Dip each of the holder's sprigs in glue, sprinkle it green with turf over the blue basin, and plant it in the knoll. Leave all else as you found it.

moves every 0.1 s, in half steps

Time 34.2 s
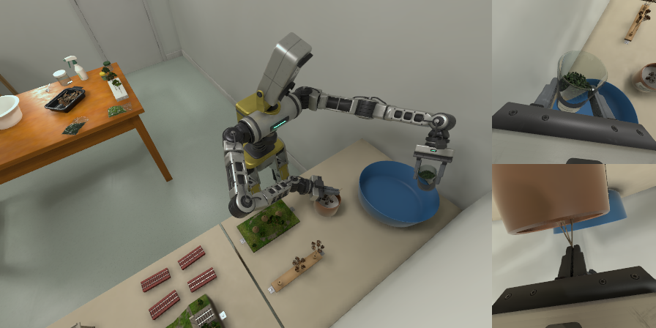C552 R588742392597521489512500599002e480706359 L653697374484576437426533558057e621681462

R499536498
R500518500
R500502500
R500476500
R499452498
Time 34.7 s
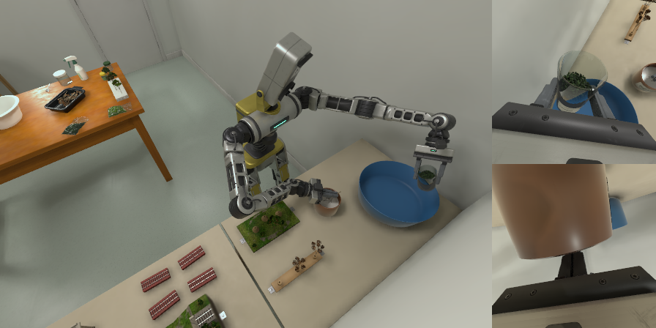C552 R587747392597521489511500599002e479708360 L653697374484576437426533558057e621681462

R499438498
R500432500502502499500e500452490
R500432497504502499500e502448493
R500436493507504502500e498446494
R499452486513510508500e503450498 L500498500
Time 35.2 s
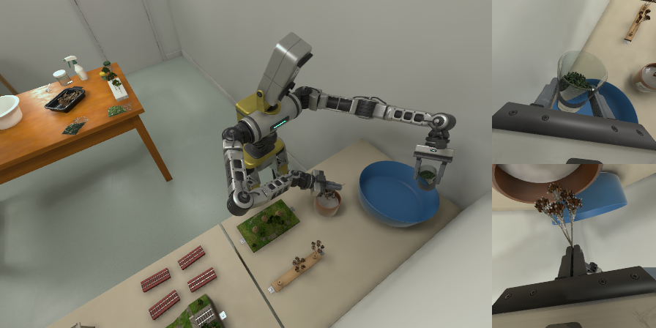C552 R587729391597522488513497599002e479695357 L653697374484576437426533558057e621681462

R498474481521516511500
R500492480527518512500
R500502477527520512500
R503510478527520512500
R503514480527520512500
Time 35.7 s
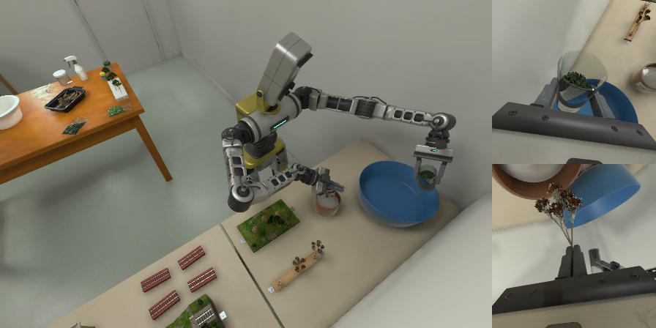C552 R587727385590537478531477592002e480688357 L653697374484576437426533558057e621681462

R502516483527520509500e515492504
R502516483527520509500e511492502
R502518483526520508500e511496502
R505518484526522508500
R506520485528522507500
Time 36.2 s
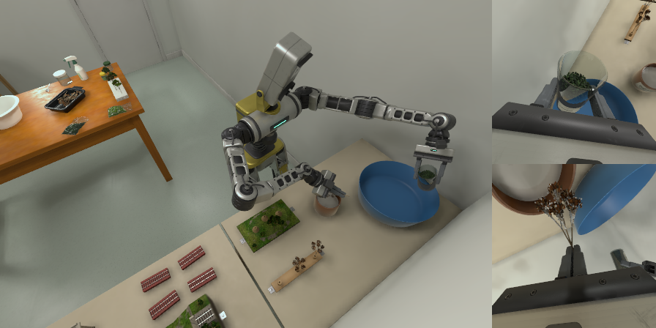C552 R588731381582551473551459576002e484687358 L653697374484576437426533558057e621680462

R509518486526520505500
R513518490528520504500
R519516495530522503500
R534516502536524501500
R548514511540524497500e545518513
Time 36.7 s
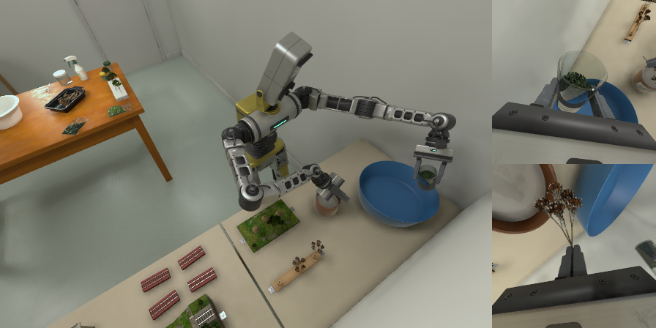C552 R593736379574562473566443549002e490690359 L653697374484576437426533558057e621680462

R558512516544526495500e555520519
R563510520546528495500 L501500502
R566508520548526494500 L506504505500502493500
R565508523547526492500 L514508509500506483500
R563508523548526491500 L522512516499508476500
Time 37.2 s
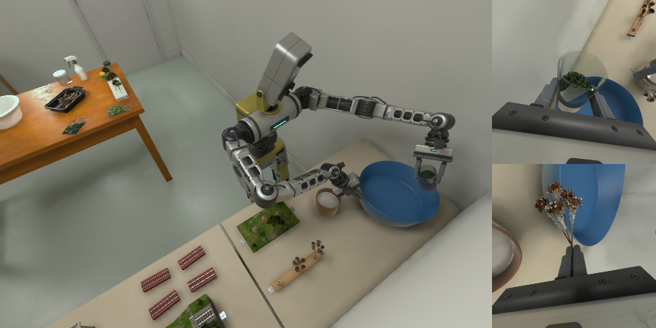C552 R609739383572568482569428507002e505698366 L654697374487577437428536559057e622682464

R561508521548526491500e542528529 L525514519498510471500
R557508519548526491500e540524530 L529514521499510468500
R555508519547526492500 L527514522501510469500
R550510517548524491500 L526514521500510467500
R549510515548524491500 L524514522499512468500
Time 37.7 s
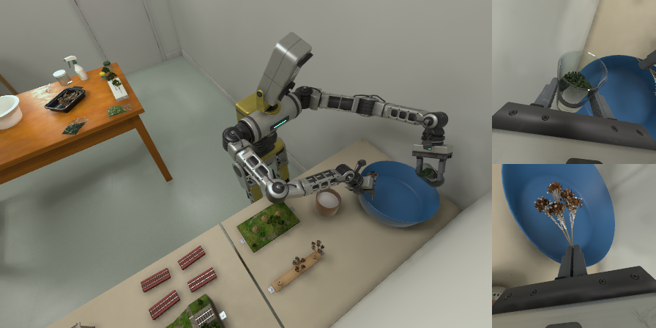C552 R626742390574567498558434453002e515706374 L662701380505578437449556565057e627686473

R545510513548524491500 L523514523500512470500
R542510513547522489500 L523512523501512469500
R540510510547522489500 L520514523501512469500
R540510510549524488500 L517512522501512469500
R540510513549524488500e521520531 L517512522501512469500
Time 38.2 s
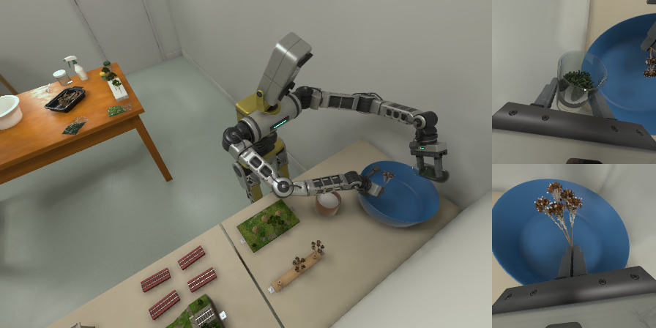C552 R638744393581558510539461417002e522714384 L667705387521575437475567570057e630690483

R540508513547522489500 L517512522501512469500
R538506514544522492500 L514512522501512469500
R533508517540520493500 L511510522501512472500
R528506517531516491500 L508508517501510479500
R520504510522512493500 L506506511502506486500
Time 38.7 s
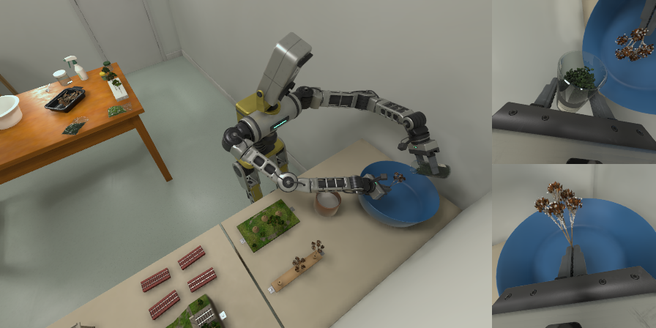C552 R648747397587546515519494402002e528718394 L671708392533568435501569573057e631693493

R509502506513506498500 L504502505501502492500
hold
R500500500
hold
hold
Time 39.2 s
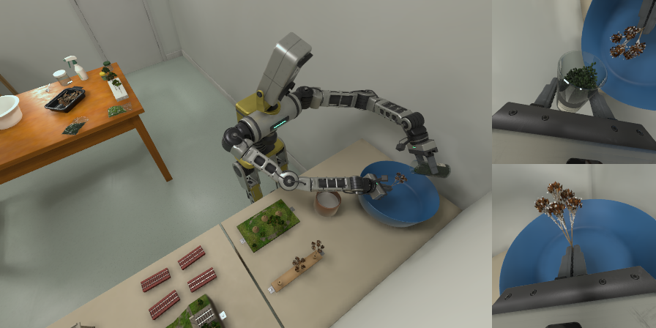C552 R649747398588545515517500401002e529718395 L671709393535567435505568573057e631693494

hold
hold
hold
L504494492499502488500
L508488484495502476500
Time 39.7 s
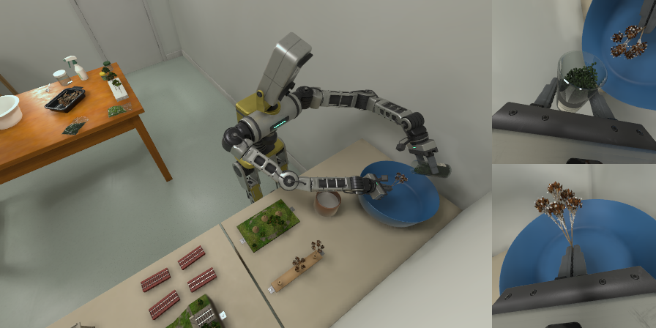C552 R649747398588545515517500401002e529718395 L671708393535567435505568573057e631693494

R500500500 L501484482494500472500
L489486486496498475500
L475492494498500484500
L476496501
L512500499
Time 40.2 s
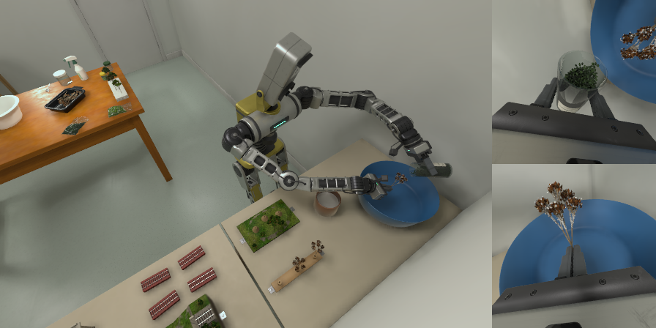C552 R649747398588545515517500401002e529718395 L669705389547557432520568571057e631694495

L538500494
L509500498
L469500506
L492498503
L531500494
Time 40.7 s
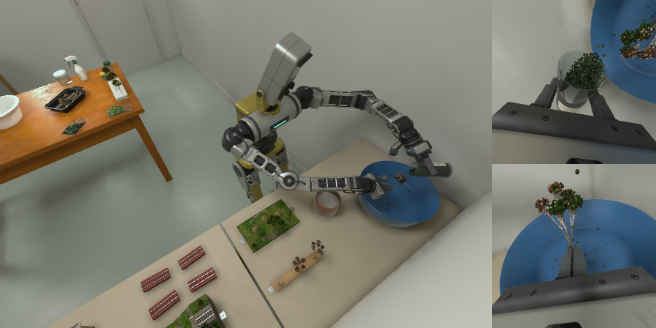C552 R649747398588545515517500401002e529718395 L670705389547557433519568571057e631694494

L508502497
L469500506
L498496501
L546498491
L526502495
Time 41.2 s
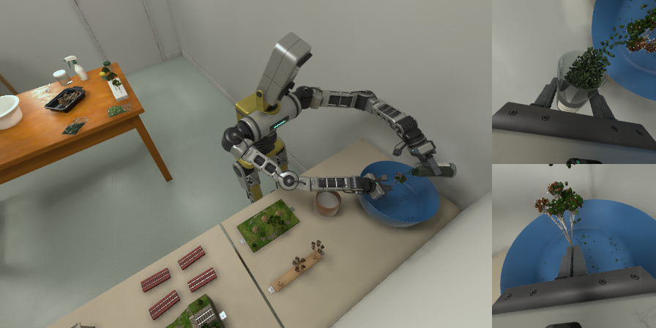C552 R649747398588545515517500401002e529718395 L674705388547557433519568571057e631694493

L486500508499500498500
L506496508
L545498503499500498500
L522500509
L480498520
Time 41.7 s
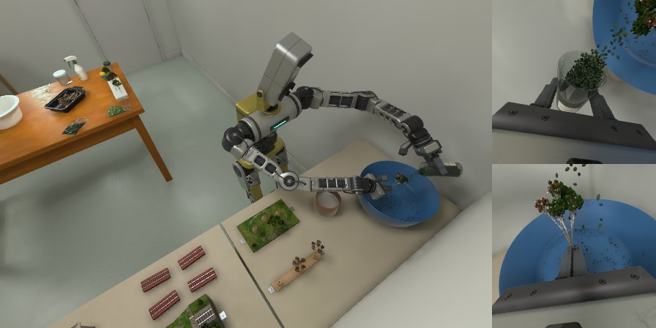C552 R649747398588545515517500401002e529718395 L678705390547556432520568570057e631694494

L497496520500498497500
L532500513
L508502514
L464500522499500498500
L482498519
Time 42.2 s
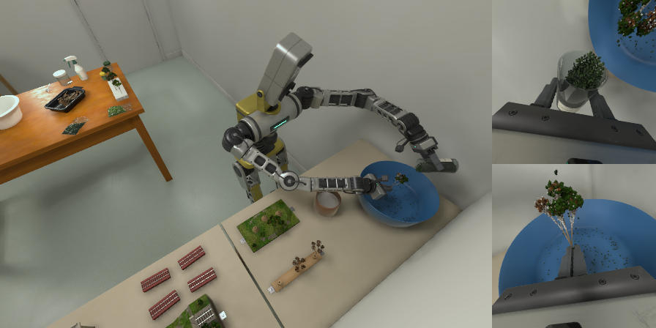C552 R649747398588545515517500401002e529718395 L675705395549555432521568570057e632694500

L519498508
L496500508500502500500
L454500512
L475498507500500497500
L514500495
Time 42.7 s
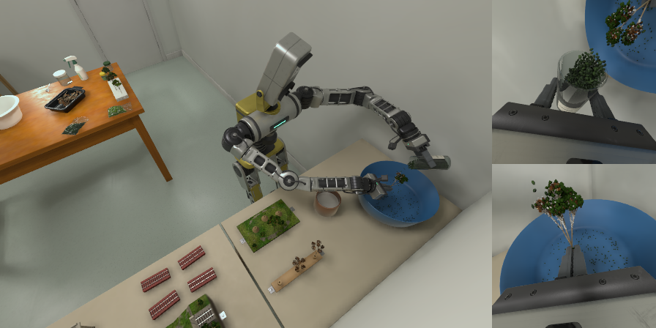C552 R649747398588545515517500401002e529718395 L672704398549554432522568570057e632695503

L491502492500500500500
L453500498
L477496493
L520498483500500497500
L501502482
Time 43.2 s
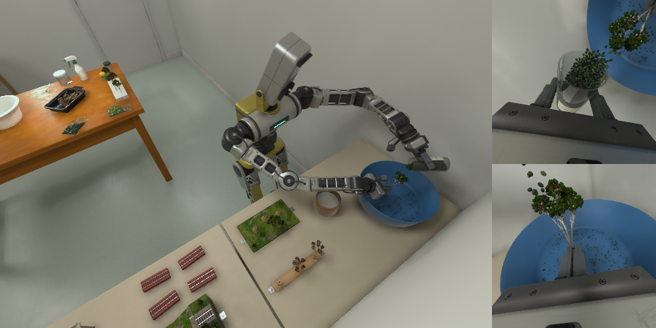C552 R649747398588545515517500401002e529718395 L670704395550554432522568570057e632695501

L463500488
L489496486
L533498477
L515502481
L478498491499500498500
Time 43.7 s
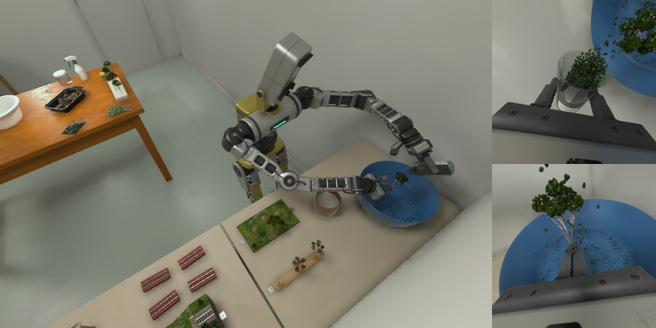C552 R649747398588545515517500401002e529718395 L670705390550554432523568570057e631695496

L503496490
L549500488
L542510499502500513500
L509514516503500528500
L495516524505500534500
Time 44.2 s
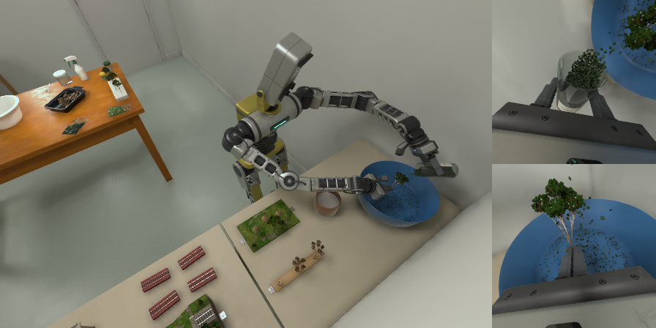C552 R649747398588545515517500401002e529718395 L674706390545559433516569571057e631694494

L499518521507500532500
L500512510504500522500
hold
L498500501
hold
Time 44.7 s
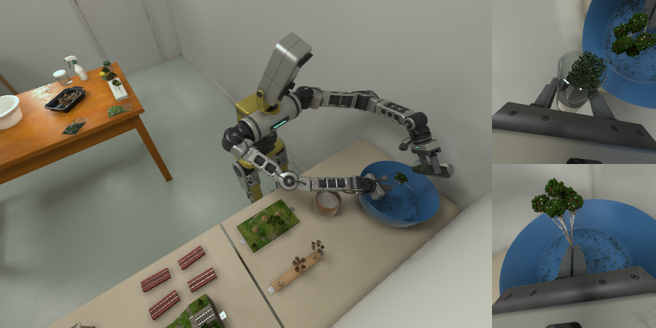C552 R649747398588545515517500401002e529718395 L674708393534567434505568573057e631694493

hold
hold
hold
hold
hold
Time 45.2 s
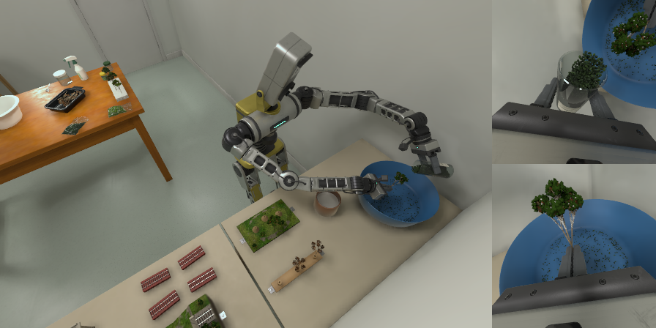C552 R649747398588545515517500401002e529718395 L674709393534567435505568573057e631694493

hold
hold
hold
hold
hold
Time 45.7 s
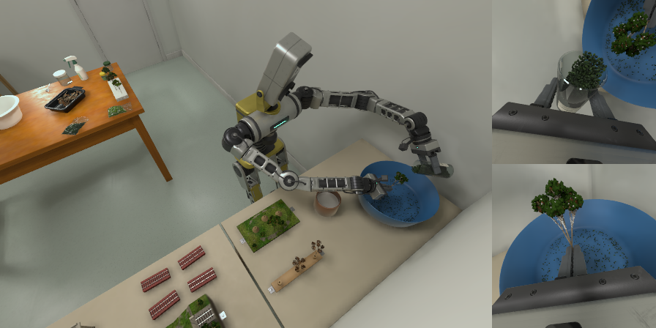C552 R649747398588545515517500401002e529718395 L674709393535567435505568573057e631694493

hold
hold
R493486508511498494500 L495496494499498508500
R484472515525498486500 L489494486499494518500
R473460523536498478500 L481490479498490527500
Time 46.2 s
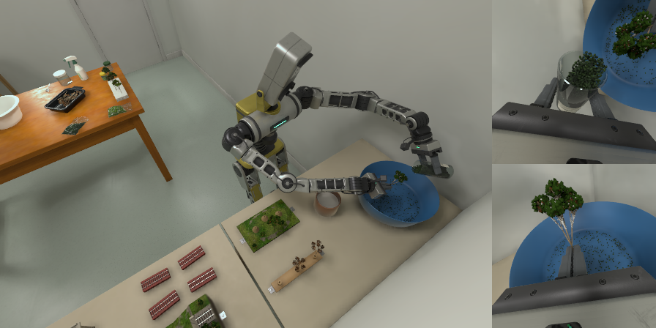C552 R647744400590539519518508402002e526721393 L673708392531569435499569573057e631693491

R462452529544496472500 L476486475497488532500
R449448531547496469500e436566488 L475484474498486537500
R433450528545498471500 L472484473498486537500
R416450516538498471500 L469486473498486537500
R403450501531498471500 L471484475499488538500
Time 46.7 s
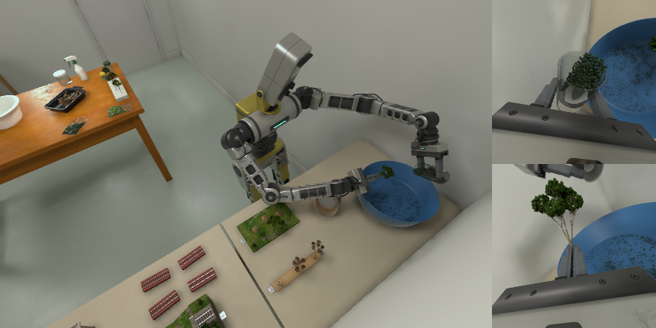C552 R634732406595508530525538411002e508739390 L667705385517575436470566569057e629690480

R397452493522500476500 L468482474499488538500
R397454490517500480500 L468482474499488538500
R397456490511500482500 L466480475501488537500
R396458491508500484500 L466480475501488537500
R396460491506502485500 L463480475499490536500
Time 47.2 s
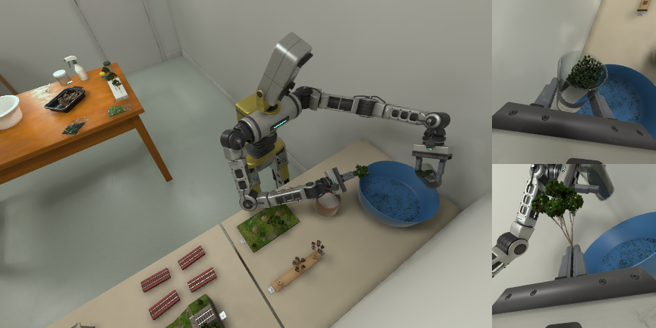C552 R603719403594482528534547419002e482750390 L657699377494577436439547563057e625685469

R396462489505504486500 L466482478500490533500
R396466486500504487500 L474486485501492527500
R395470481497504490500 L482490489500496517500
R397474473494508495500 L491494494499498508500
R399482466489510498500
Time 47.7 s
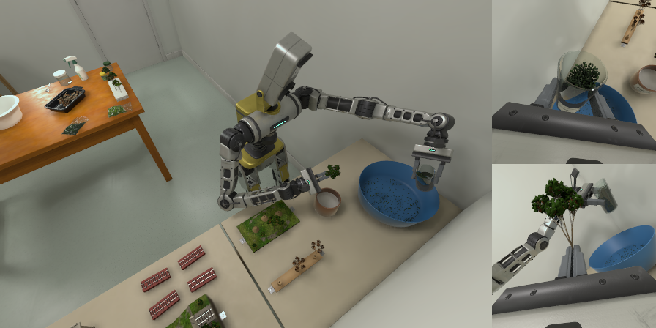C552 R577711399593473525534545418002e456751392 L651696373481574436427533559057e622682463

R401496459485510504500 L501500502500500500500
R404510453483512508500
R407522447480516513500
R409534446476516518500
R410546448474516522500
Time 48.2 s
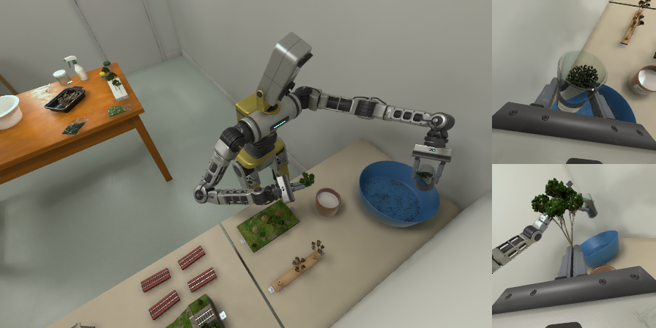C552 R548713386598486515519531407002e429742398 L651696373481574435426533559057e622682463

R411556452471518525500
R412564464469520529500
R415572474467520530500
R428584492470516530500
R446596505476514528500
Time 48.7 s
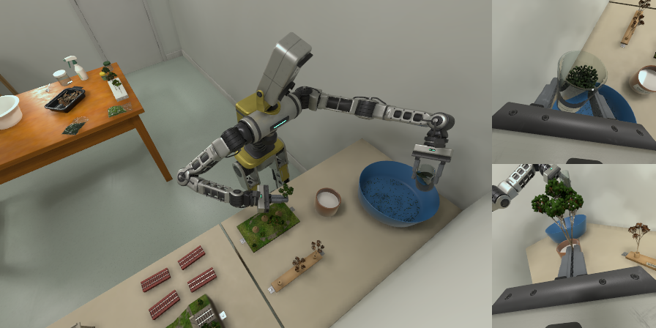C552 R526731378599514499498506400002e410730416 L651696373481574435426533559057e622682463

R468598514487508522500
R485594519495502516500
R492576513
R496554505
R498528501500500503500
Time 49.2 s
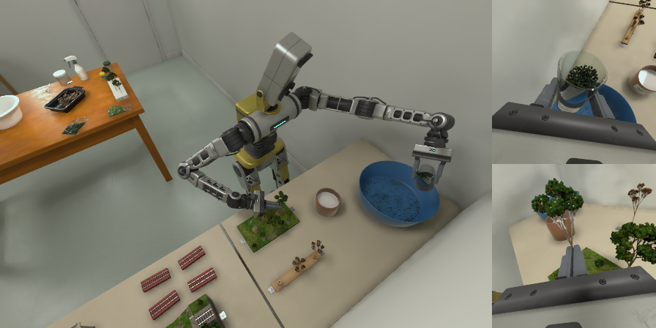C552 R521752381597525495495499400002e410732426 L651696373481574435426533559057e622682463

hold
hold
hold
hold
R502502499
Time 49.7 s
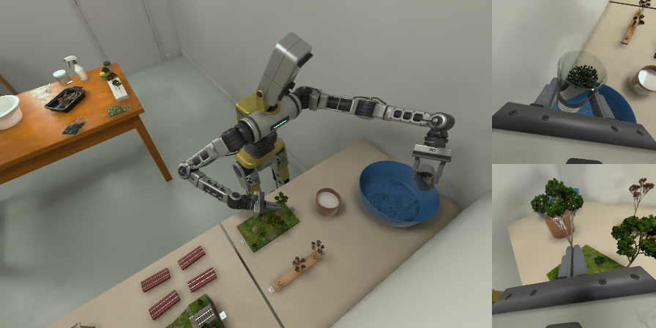C552 R521754382596526495495499400002e410732426 L651696373481574435426533559057e622682463

R500506497
R500510497
R500512497
R502512499
R500510500
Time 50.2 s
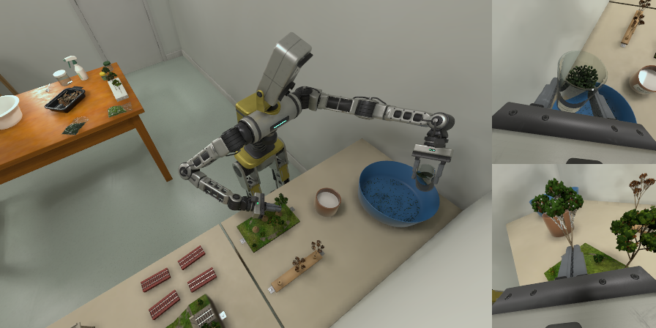C552 R521757381596526495495499400002e411734426 L651696373481574435426533559057e622682463

R500510500
R500512500
R500512500
R500512500
R500512500
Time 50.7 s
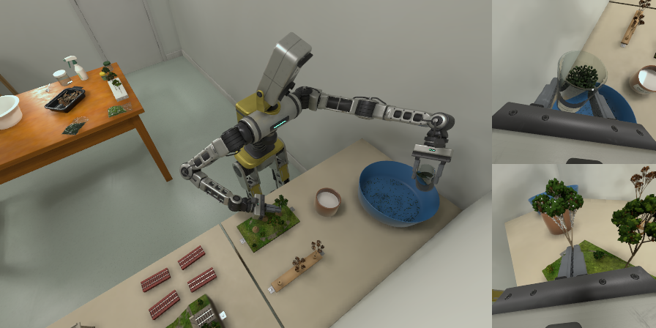C552 R521759381596526495495499400002e412735427 L651696373481574435426533559057e622682463

R500510500
R500506500
hold
hold
R500502500500500500520
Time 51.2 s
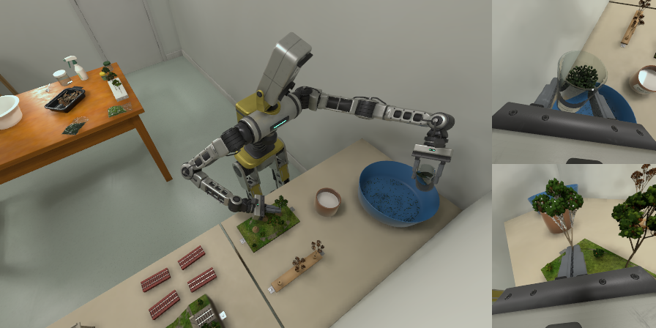C552 R521761381596526495495499400002e412736428 L651696373481574435426533559057e622682463

R496502501500500500521
R477498500
R456490501
R438476504499498498500 L500498500
R435460504497496492505
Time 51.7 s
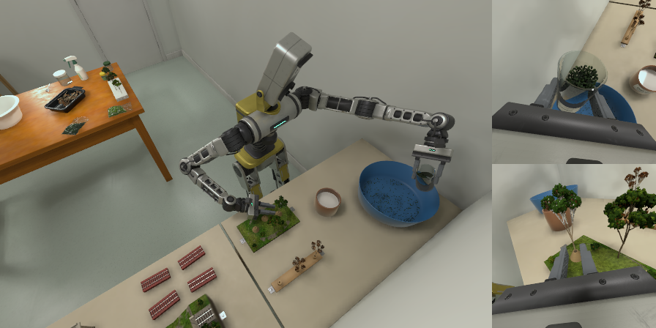C552 R513758381597525495495499400023e409732435 L651696373481574435426533559057e622682463

R450432500494492485500
R470408493491492479500
R485402474491494479500
R495410454491500479500
R503434428495506484500
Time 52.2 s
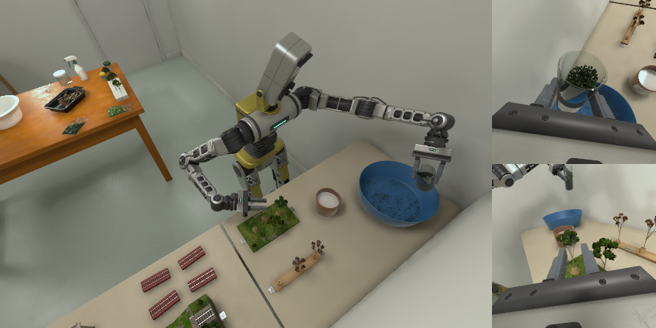C552 R505736376600509498499492400028e409732437 L651696373481574435426533559057e622682463

R510460407500512487500
R515484398502516493500
R520502397505518496500
R524516399507518500500 L500500500
R528530401508518504500
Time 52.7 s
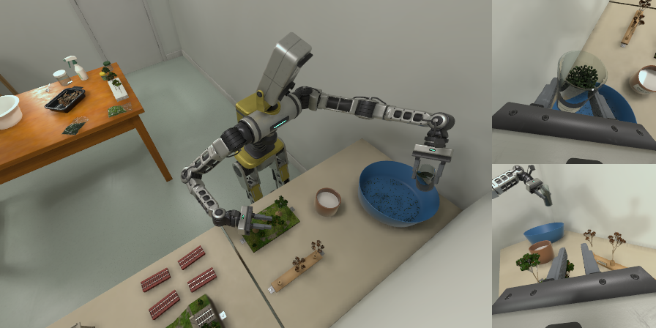C552 R509733350599503485485495401028e414736417 L651696373481574435426533559057e622682463

R530550410507518510500
R531566421508516511500
R534576432508514514500
R534580439508512517500
R531580449506512518500e527498452
